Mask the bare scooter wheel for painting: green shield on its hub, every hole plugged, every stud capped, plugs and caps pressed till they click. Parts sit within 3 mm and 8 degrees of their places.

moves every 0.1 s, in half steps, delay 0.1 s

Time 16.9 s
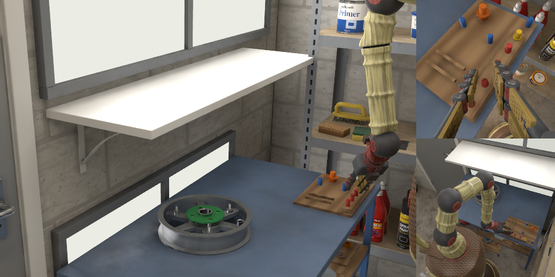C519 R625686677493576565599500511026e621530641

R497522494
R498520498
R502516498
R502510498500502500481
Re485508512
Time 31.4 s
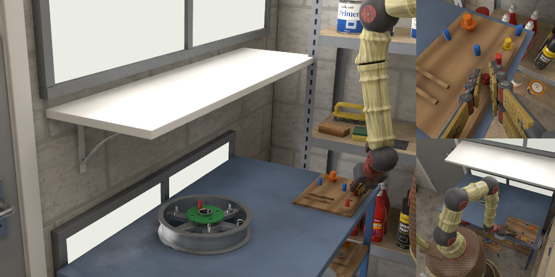C519 R629692686498567574600500502012e620542647

hold
R500476496
R491458493
R462450480500496502500
R430456467500490500500
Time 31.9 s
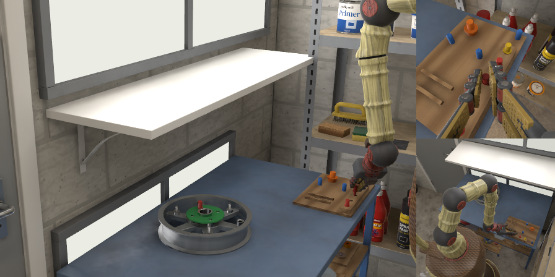C519 R626686685497567574600500504011e619536643

R409464460500488500500
R401472456500488500500
R399478455500488500500
R401482456500488500500
R403484456498490502500
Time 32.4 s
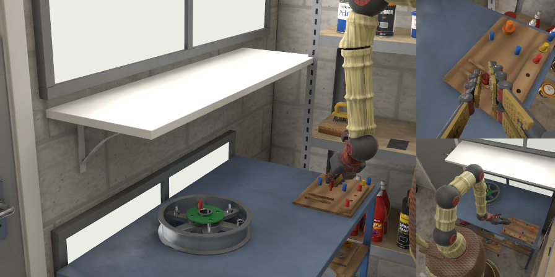C519 R600679674490567573599499514011e604528625

R403484456498490502500
R401486456500492500500
R401488458500494500500
R401488458
R401488456498496502500
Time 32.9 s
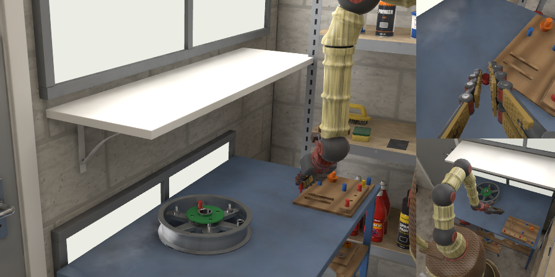C519 R574677662486567573598499520011e594526608

R401490458
R405492458
R403490458498502500500
R401490458
R401494458500504500500
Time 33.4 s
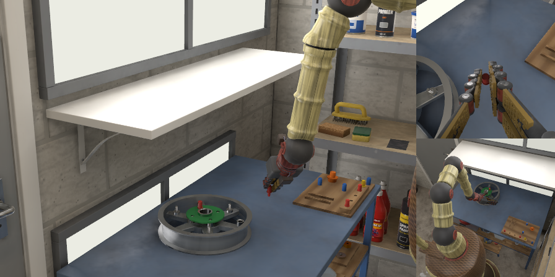C519 R549675652486567572598500519011e587526598

R405494458500504502500
R403494458500504502500
R403494458498506502500
R403496458498506500500
R403496460500506500500
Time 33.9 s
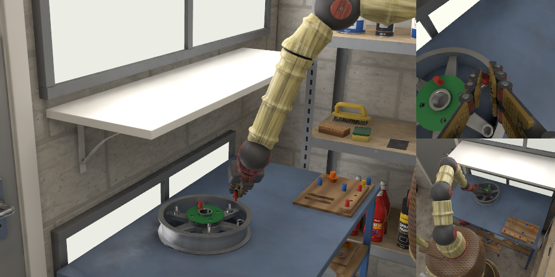C519 R523675640490567573599500514011e578532588

R405498458500508502500
R407502460498510502500
R416504463498508502500
R431506471500506502500
R456510481500504502500
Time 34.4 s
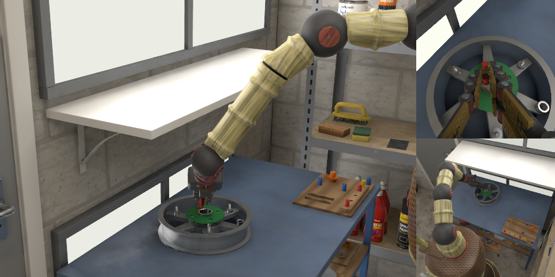C519 R498676630496568574600499506011e571547580

R477512490
R492508497
hold
hold
hold
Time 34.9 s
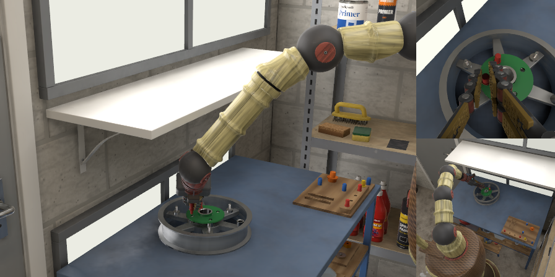C519 R492679628497568574600500505011e569555578

hold
hold
R504496504
hold
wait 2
R504500504
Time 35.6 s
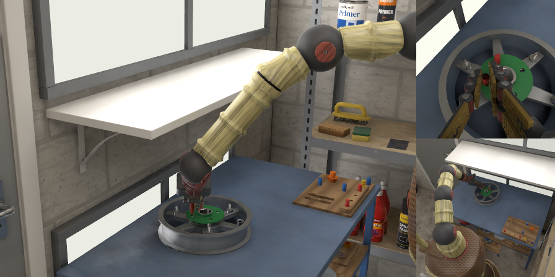C519 R493679628497568574600500505011e569555578

R507504505
R507510505
R504510504
R502512502
R502514500
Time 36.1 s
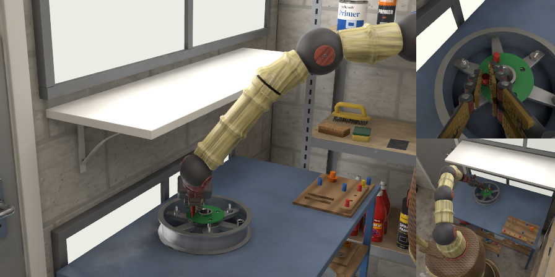C519 R493682629497567574600500504011e568558579

R506520499
R510524501
R514528500
R516534500
R518536500
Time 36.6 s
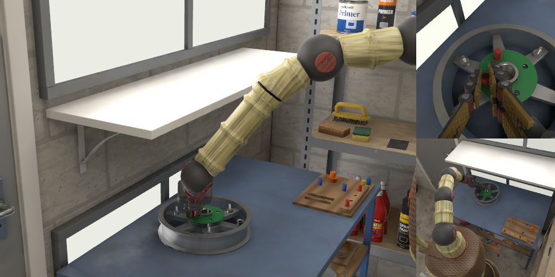C519 R493685628495566575600501505012e568562578

R518536500
hold
hold
R514522500
R510510503
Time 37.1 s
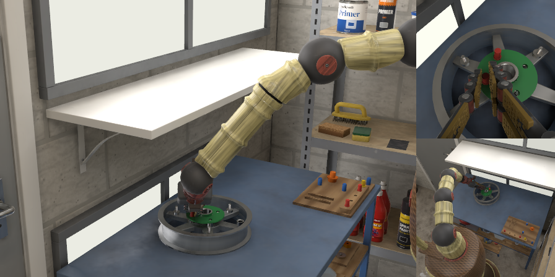C519 R493685628496566575600501505011e568563578

R506498503
R506490503
R506488503
hold
hold
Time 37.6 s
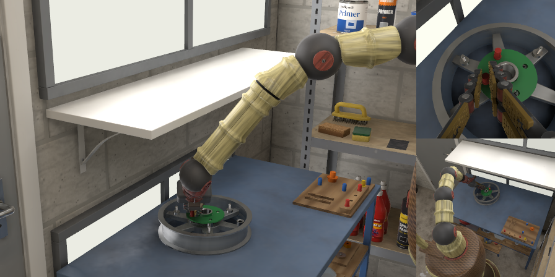C519 R493685628496568574600500505011e568560579

R504488502500500500510
R504488502502502500509
hold
hold
hold
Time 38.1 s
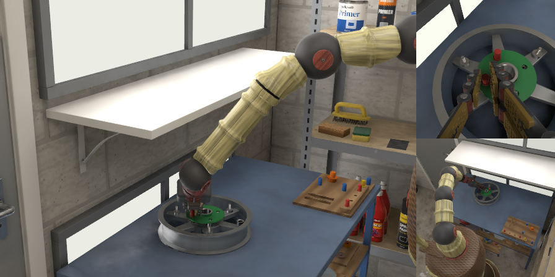C519 R493684629497567574600500504021e568559579

hold
hold
hold
hold
hold
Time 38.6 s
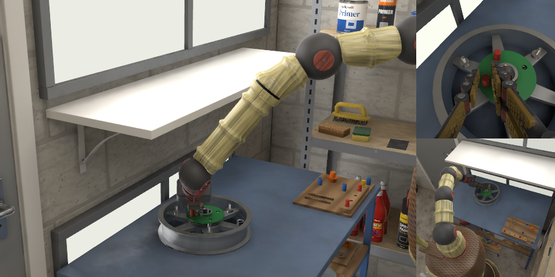C519 R493684629497567574600500504021e568560579

hold
R515480504498498500500
R529466509498496500505
R558462520498494500500
R591472526498494498500
R604480531498494498500
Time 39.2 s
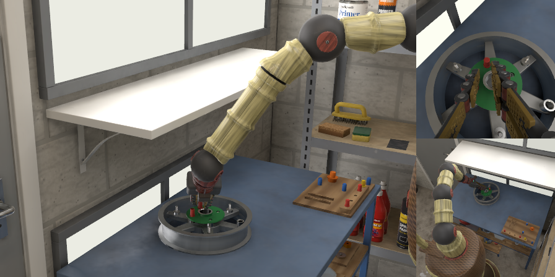C519 R501679631494568573600500508021e570550580

R606488533498492498500
R606494535498492498500
R606496533498494498500
R608496533498496498500
R608498535498496498500
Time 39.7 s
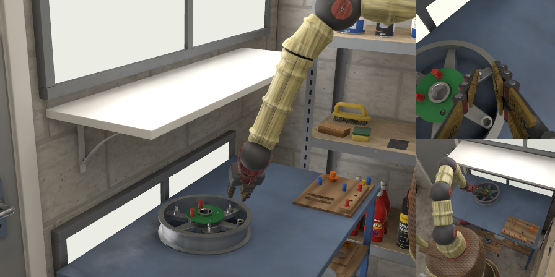C519 R532677640489570570599500516026e580530588

R608498535496496498500
R608500535
R608500535498500498500
R608504533498500498500
R608504533498500498500
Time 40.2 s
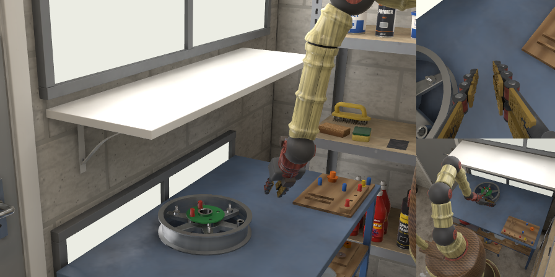C519 R560677649488572568598499518026e590524598

R608504533498502498500
R608504535498504500500
R608506535498504500500
R610508534498506498500
R608508533498508498500
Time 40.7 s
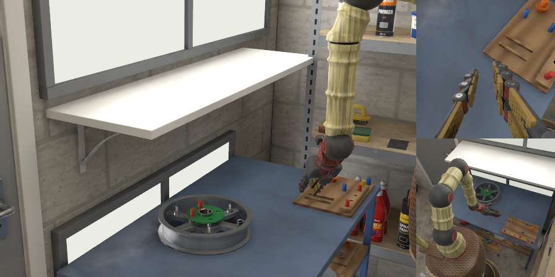C519 R588679657490574566599499516026e600523610

R606510533498510500500
R606514533498510500500
R596514530498512500500
R581516523498512500500
R556516516498508500500
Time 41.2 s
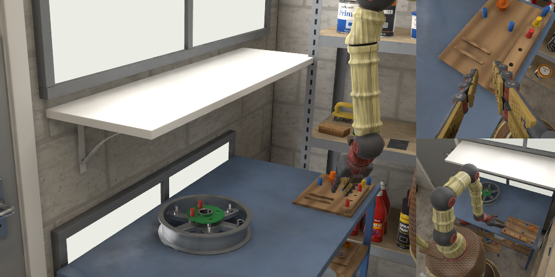C519 R614683665495576565600501506026e611526624

R535514510500506498500
R519508504
Re474508521
Re476502517
hold
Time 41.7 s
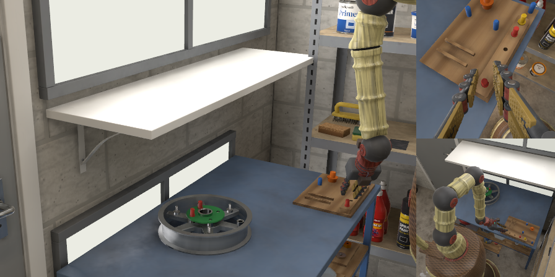C519 R618686667498576565600500504026e610529629

hold
hold
hold
R502498498
hold
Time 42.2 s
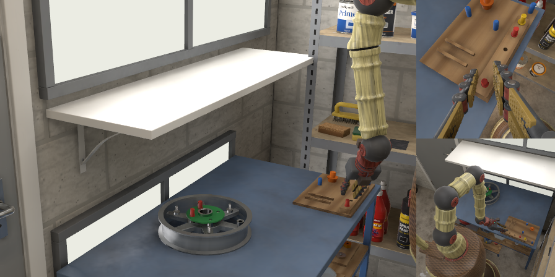C519 R618686667498576565600500504026e610529629

R502498498
hold
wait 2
R500506498
R498516496
R498522498
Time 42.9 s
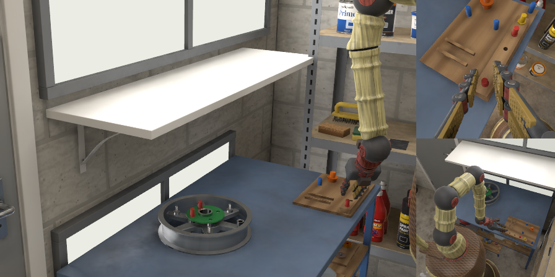C519 R618687666498576565600500504026e609531628

R498522500500500502500
R502516498
R502510498500498500481
R502504500
hold
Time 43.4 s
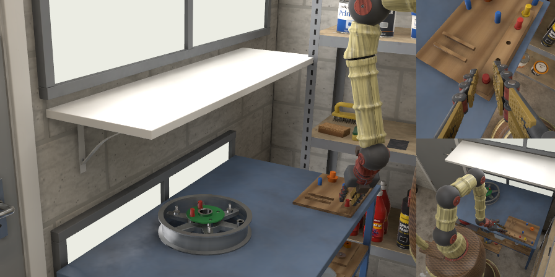C519 R617692666497576565600500504026e608536629

R502498500
hold
hold
R500478498
R494458497
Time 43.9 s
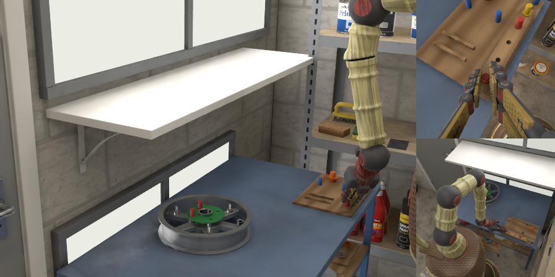C519 R618692666497576565600500505012e608535629

R465448490500492502500
R436450481500484502500
R413458473500482500500
R402468470500480500500
R398476471500480500500
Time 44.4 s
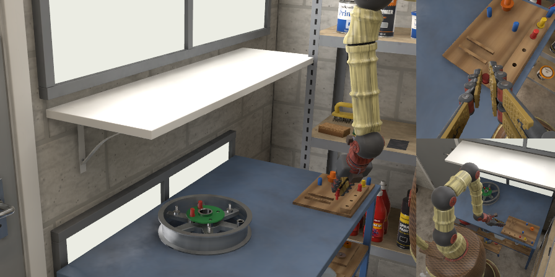C519 R606681663491576564599500513011e606524621

R400480473498480500500
R402482472498482500500
R400482473498482502500
R398484473500484502500
R400486473500486500500
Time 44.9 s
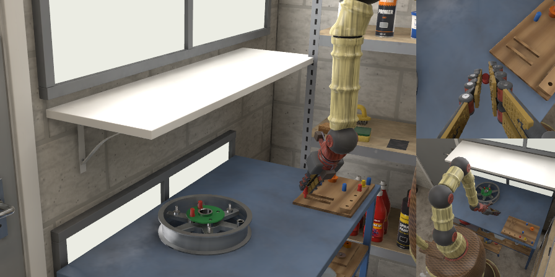C519 R576676654480576561595500531011e598519607

R400488471498486500500
R400490471498486502500
R400490473500488502500
R401492475500488502500
R400494473498488500500
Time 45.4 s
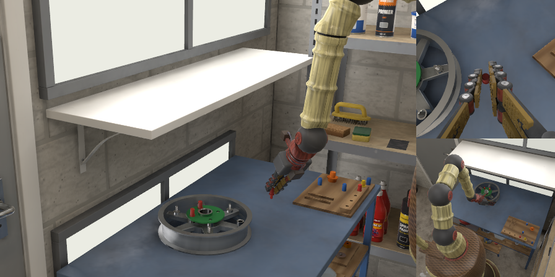C519 R548675647473576559591500542011e591520600

R402494472498488500500
R402496472498490502500
R404498472500492502500
R415502475500492502500
R429506479500492502500
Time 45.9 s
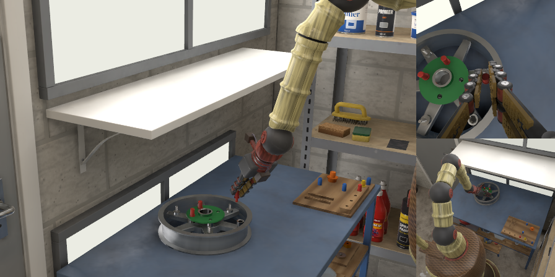C519 R524675640469576556587500549011e585524595

R455512489
R477514494
R494508497
R500500500
hold
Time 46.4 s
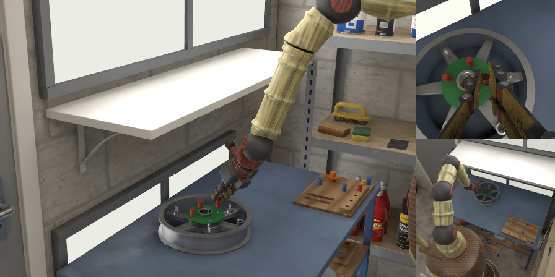C519 R512678637466576555586500552011e580530593

hold
hold
hold
R504496504
R504496504
hold
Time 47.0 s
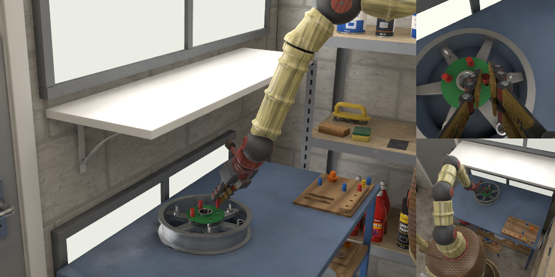C519 R512678637466576555585500552011e580530593

hold
R504504500
R506512499
R506514499
R502512502
R502512502
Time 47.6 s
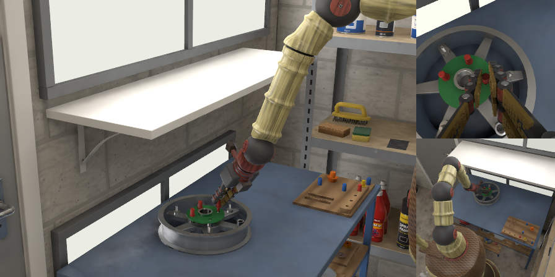C519 R513681637466576555585500552011e580532593

R504516502
R506520499
R510524499
R514528498
R516536498
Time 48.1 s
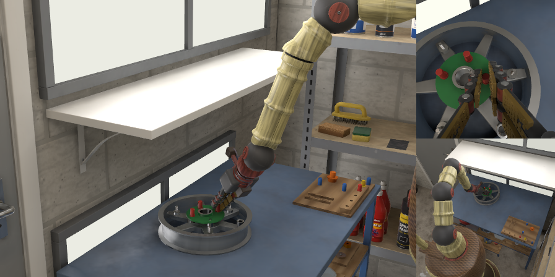C519 R512684636465575556585501552012e579536593

R516536498
R516536500495500494500
hold
hold
R512524501
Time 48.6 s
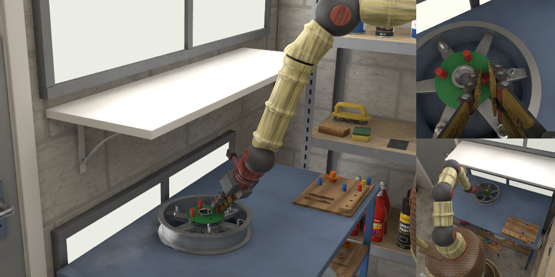C519 R512685636465575557585501552011e578537592

R508512503
R506500503
R504492504
R504490504
hold
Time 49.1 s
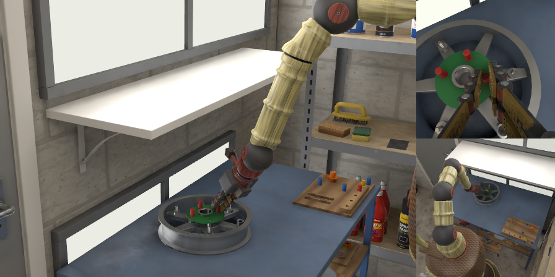C519 R512685636467577555585500552011e579535593

hold
R504490504500500502510
R504490504500500502509
hold
hold
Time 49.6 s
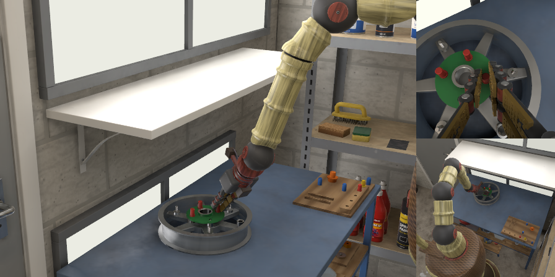C519 R512684637466576555585501552014e580534593

hold
hold
hold
hold
hold
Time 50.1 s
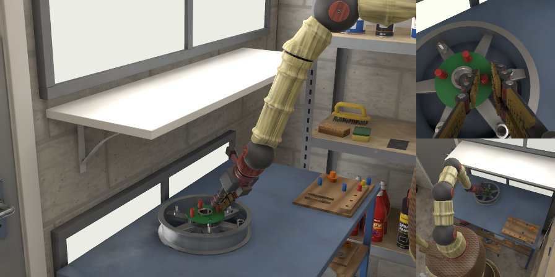C519 R513684637466576555585501552021e579535593

hold
R508480503
R519466508500500500506
R549464523
R579476540500502500500
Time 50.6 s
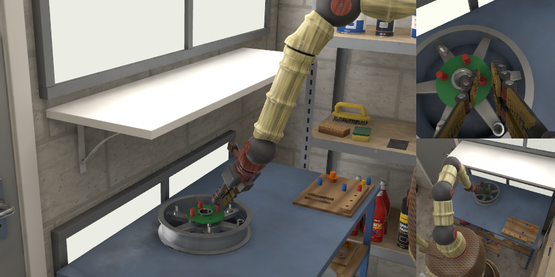C519 R517679639466576555585500552021e582529595

R596486550500504500500
R598492550500504500500
R598494548500504498500
R596496548502506498500
R598498550502508500500
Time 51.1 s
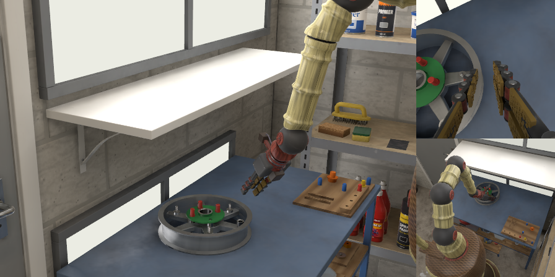C519 R542677651468577556587500549027e592523605

R600498550500508500500
R598498550500508500500
R600500550500510500500
R600500550502510500500
R598500550502512500500
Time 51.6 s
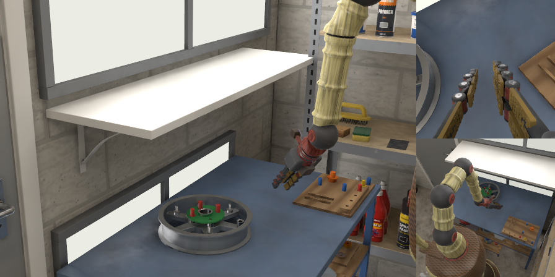C519 R565678663471577558590501543027e601521614

R598502550500514498500
R600504548500514498500
R598502550502514500500
R600504548502514500500
R598504548500516500500
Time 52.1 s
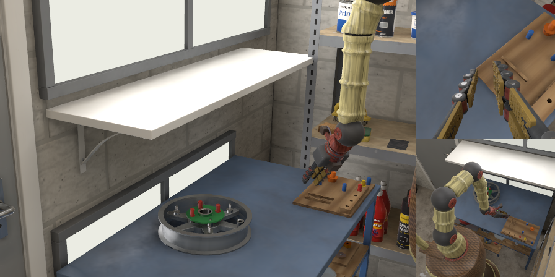C519 R593679677479577561595501532027e615521630

R600504548500516500500
R600506548502518498500
R600506548502518498500
R596508546502518498500
R595510544500518500500
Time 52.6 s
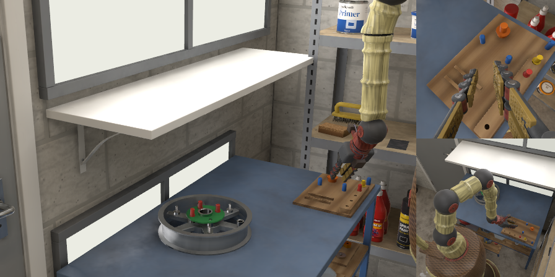C519 R616681689487577563598501519027e626523641

R587512539500516500500
R572512532502514498500
R549512523502510498500
R530512513502508500500
R515506504
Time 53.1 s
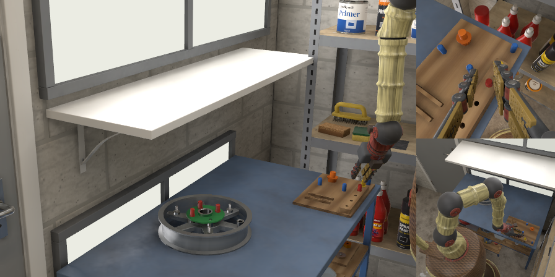C519 R635686698495577564600501506027e639528652

R504500500
hold
hold
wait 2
R500496496
R499496494
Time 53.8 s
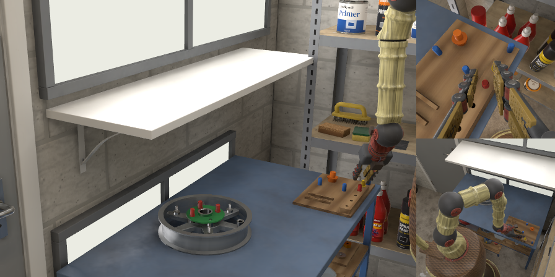C519 R636686698496576564600500506027e639528652

hold
hold
hold
R500506496
R499516492
R499522492500500498500
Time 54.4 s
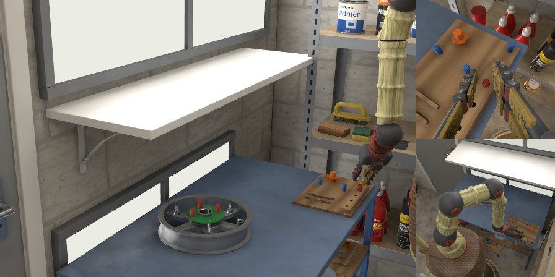C519 R635687697496576564600500506027e639529652

R499522494
R500516498
R504510498500500500480
R504502498
R502498498
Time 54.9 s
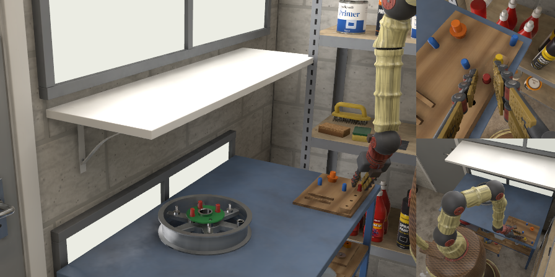C519 R635692697497577564600499506027e637534653

Re485502528
Re485502528
hold
hold
hold
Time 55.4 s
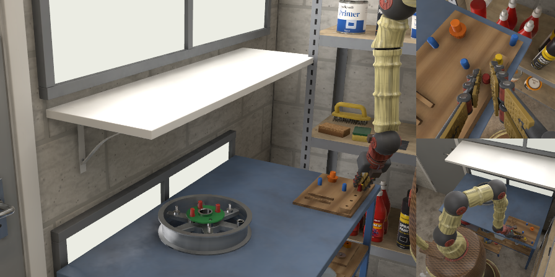C519 R635693697497577564600499506013e636535656

hold
hold
R498478496
R491458493500498500500
R463450476500492500500
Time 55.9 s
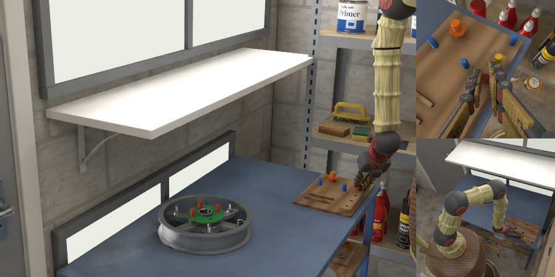C519 R635690697497577564600499506011e636531654

R435454459500486502500
R416464449502484500500
R408472446500482500500
R405480444500482500500
R408482446498482502500
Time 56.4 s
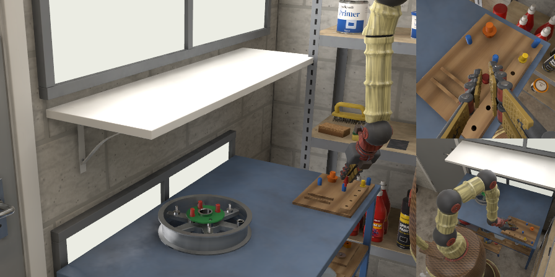C519 R615681686489576564598499519011e622523640

R407484444498482502500
R407484444500480502500
R407486444500482500500
R407486444498484500500
R405488444498484502500
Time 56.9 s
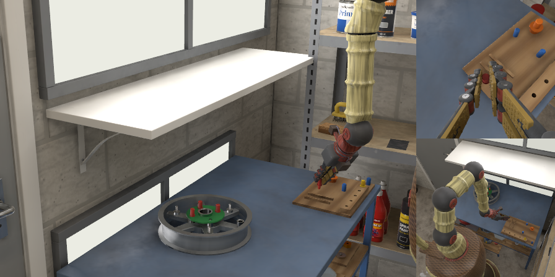C519 R593678673479576561595499533011e611520627

R406490446500484502500
R408492446500486500500
R406490446498488500500
R407490444498488502500
R408490446498490502500
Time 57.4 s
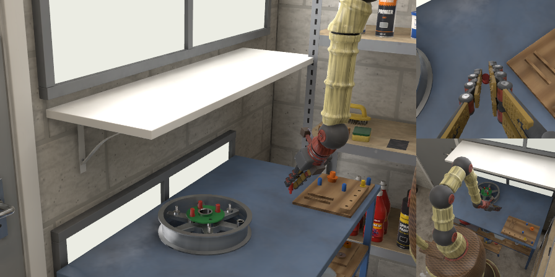C519 R565675657472576558589499545011e599519609

R410492445498490500500
R408494448500490500500
R408494448500492502500
R408494448498494502500
R408496446498494502500
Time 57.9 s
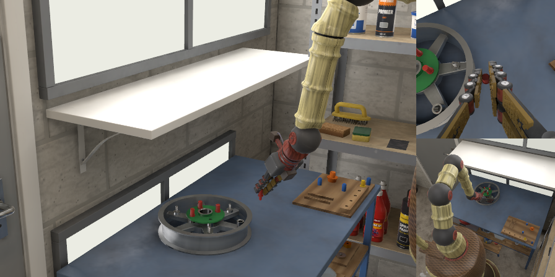C519 R542675644467576556586499551011e592520599

R410498445
R410498447500496500500
R412500449498496500500
R421504454
R435506461
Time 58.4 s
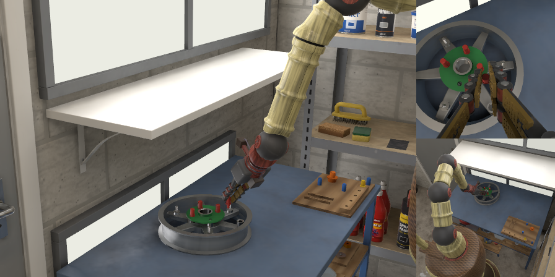C519 R517675629466577554584499554011e583525588

R457510473500498502500
R476512486
R494508497
R500500500
hold
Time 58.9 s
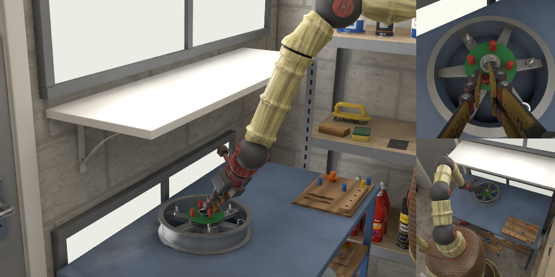C519 R506679623465576554584500555011e578531584

hold
hold
hold
R504496504
hold
hold
